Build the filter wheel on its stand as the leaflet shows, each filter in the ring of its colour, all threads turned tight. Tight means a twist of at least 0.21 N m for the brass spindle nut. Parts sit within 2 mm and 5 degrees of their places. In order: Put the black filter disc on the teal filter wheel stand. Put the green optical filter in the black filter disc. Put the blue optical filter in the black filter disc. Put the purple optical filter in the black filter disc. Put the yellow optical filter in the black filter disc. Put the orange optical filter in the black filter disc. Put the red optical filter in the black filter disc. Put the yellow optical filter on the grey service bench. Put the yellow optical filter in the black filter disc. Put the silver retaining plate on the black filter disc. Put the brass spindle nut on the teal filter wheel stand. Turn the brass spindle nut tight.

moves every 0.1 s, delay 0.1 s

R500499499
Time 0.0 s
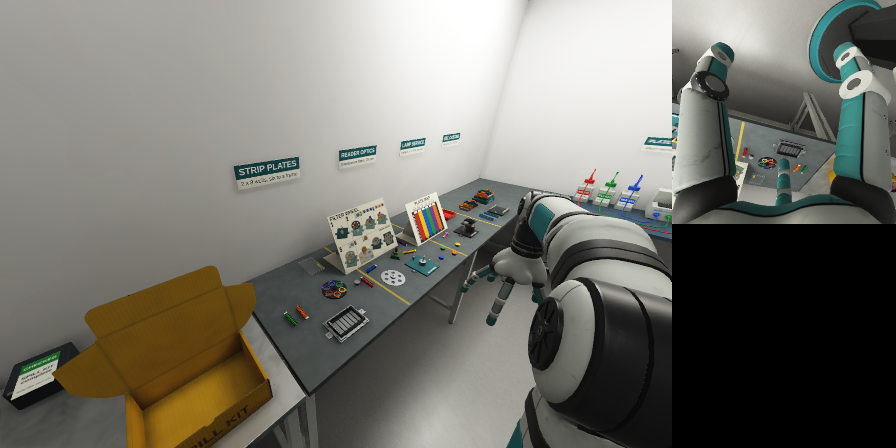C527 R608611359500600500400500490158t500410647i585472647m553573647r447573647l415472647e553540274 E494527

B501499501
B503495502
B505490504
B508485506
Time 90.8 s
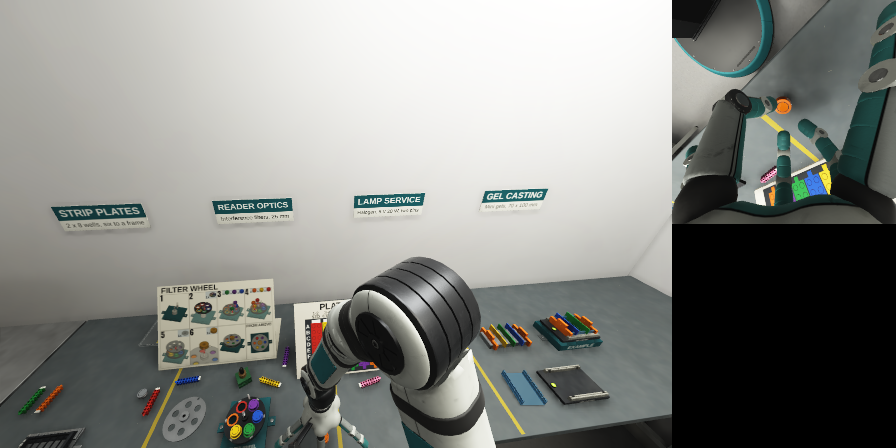C527 R492701329500600500498500600038t500473647i613464629m516522647r484521647l387463629e521548291 E494527

R502505500
R503510500
R504514501
R503516501
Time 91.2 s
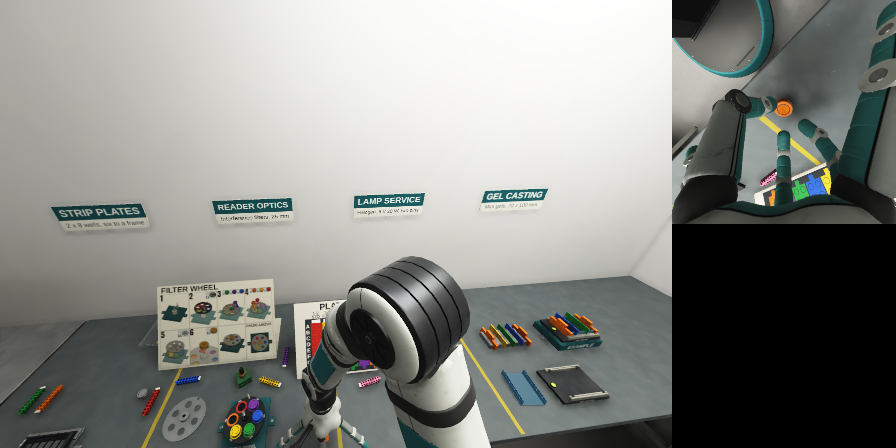C527 R493705329500600500498500600038t500473647i613464629m516522647r484521647l387463629e519550295 E494527

R502515500
R502511500
R502507499
R501505499
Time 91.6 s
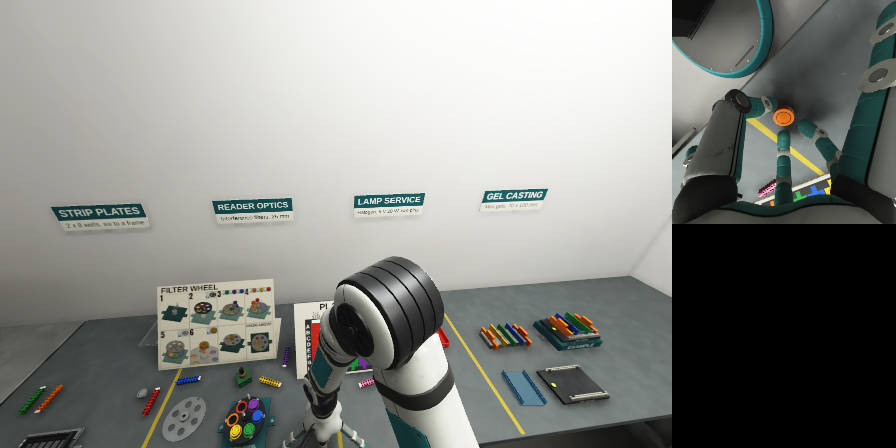C527 R493710329500600500498500600038t500473647i613464629m516522647r484521647l387463629e517553298 E494527

hold
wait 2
Rt500504500m498497500r502497500
Rt500505500m497496500r503496500
Rt500505500m497496500r503496500
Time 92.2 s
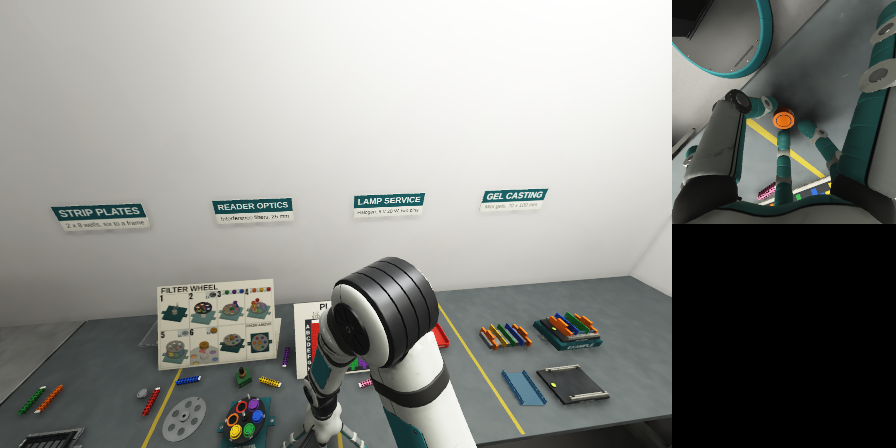C527 R493711329500600500498500600036t500474647i613464629m516521647r484521647l387463629e516554299 E494527

Rt500505500m497496500r503496500
Rt500503499i499500501m498498499r502498499
Rt500509496i496501504m495494497r505494497l504501503
Rt500515492i494502505m492489493r508489493l506502505
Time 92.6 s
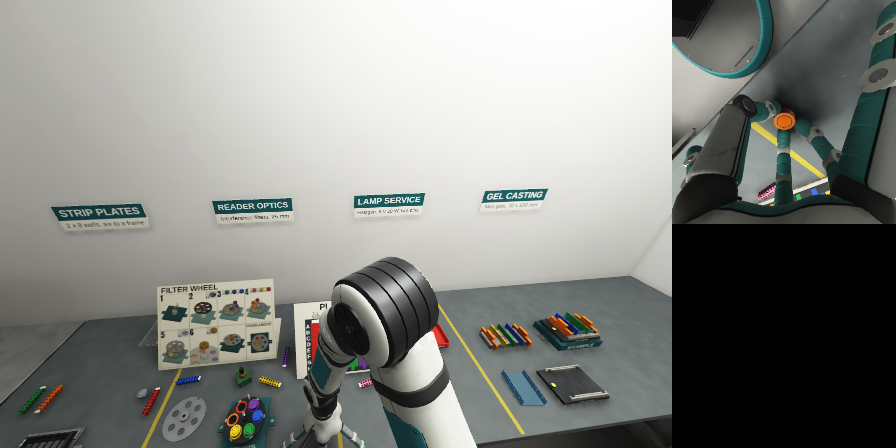C527 R493711329500600500498500600025t500480647i613464629m512517647r488517647l387463629e516554299 E494527

Rt500518489i494502505m490486491r510486491l506502505
R501498499t500517490i494502505l506502505
R501496499i494502505l506502505
R501492499i494502505m491486491l506502504
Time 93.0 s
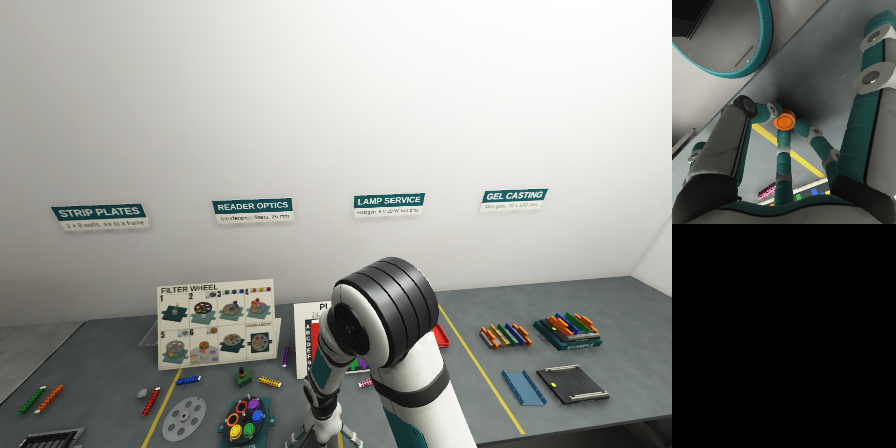C527 R493711329500600500498500600022t500483645i607466635m511516646r489515646l394465634e516554299 E494527

R501488499i494502504l506502504
R501486499i494502504l506502504
R501486499i495501503l507502504
R501490500i495502503l507502504
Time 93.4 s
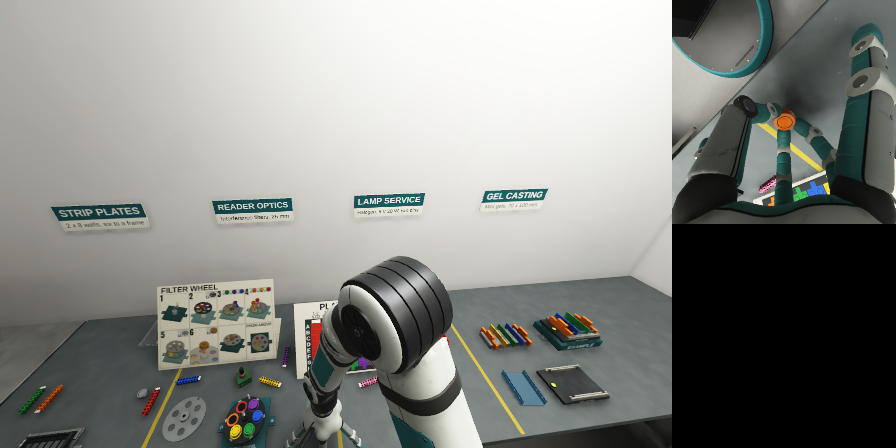C527 R493707329500600500498500600022t500483645i599468640m511516646r489515646l401468639e518551296 E494527

R501495500l506502504
Ri496501502l505502503
hold
R501499499i497501501l503501501
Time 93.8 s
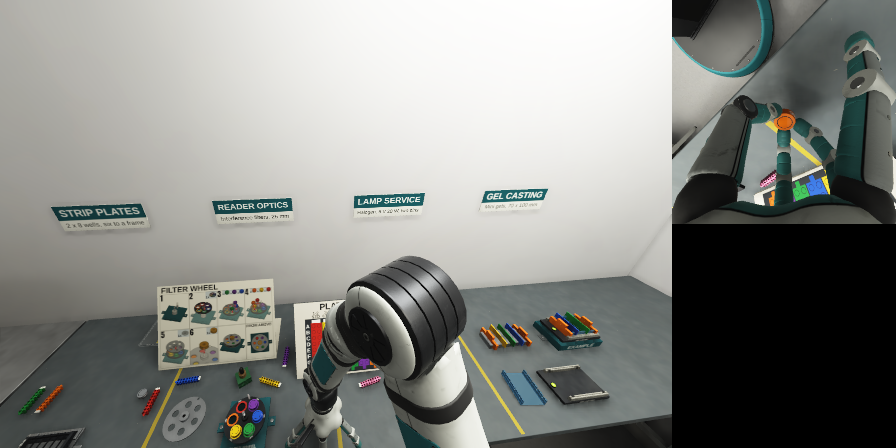C527 R493704329500600500498500600022t500483645i594470643m511516646r489515646l408470644e520550294 E494527

R496496499
R487491498500501500500i497501501r510487491
R476487499500502500500
R465485500500504500500
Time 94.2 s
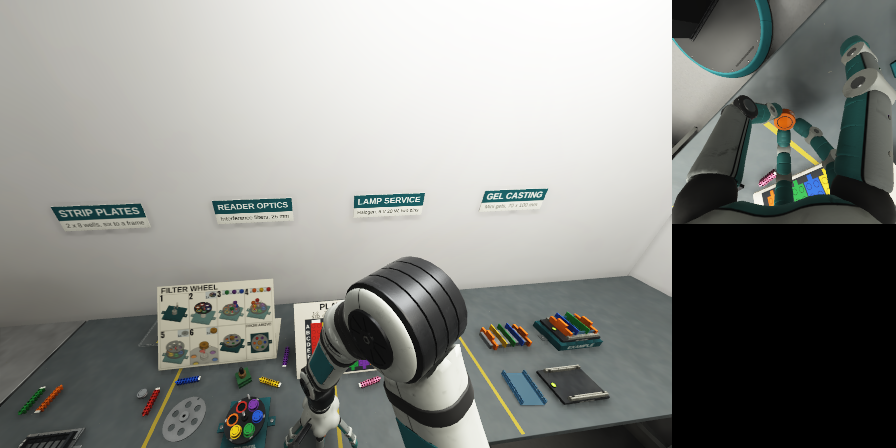C527 R490703329500600500499500600022t500483645i591471644m511516646r489515646l411471645e519549293 E494527

R458484502500504500500
R455484504500504501500
R454485506500504501500
R453486506500504500500
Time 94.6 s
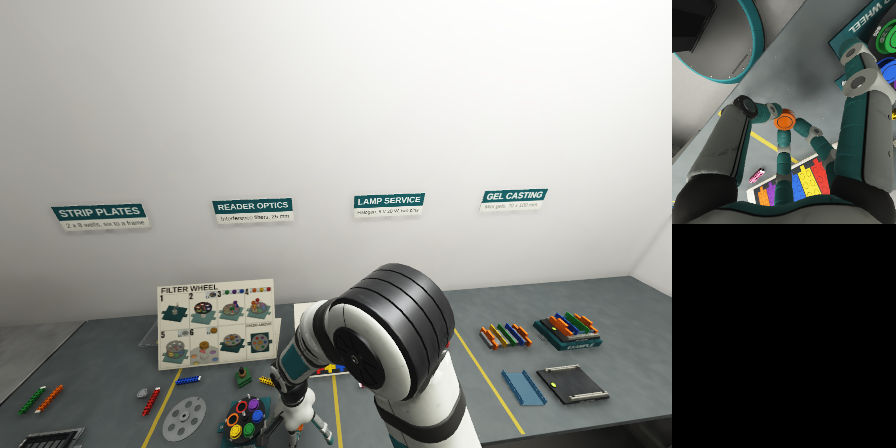C527 R471695331500600500506500600021t500483645i590471645m511516646r489515646l411471645e513550290 E494527

R453487505500504500500
R453488505500504501500
R453489505500504501500
R452491505500504501500
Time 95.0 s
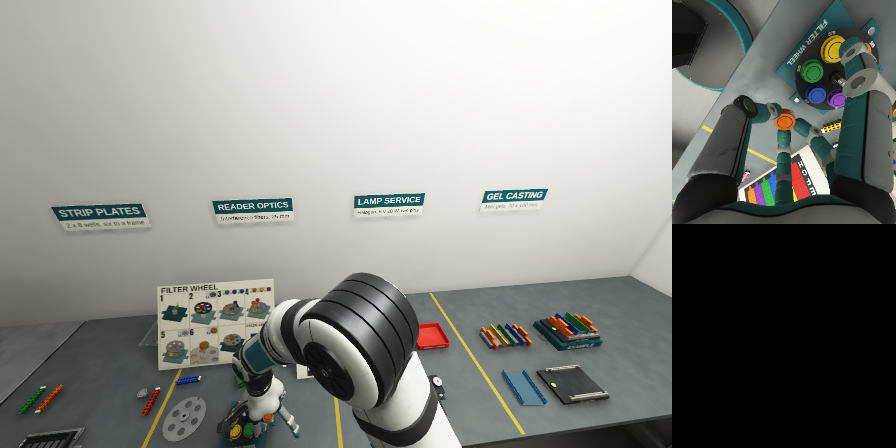C527 R452691333501600500511500599021t500483645i590471645m511516646r489515646l411471645e507553290 E494527

R454494505500504501500
R457498506500504501500
R466504505500504501500
R479512503
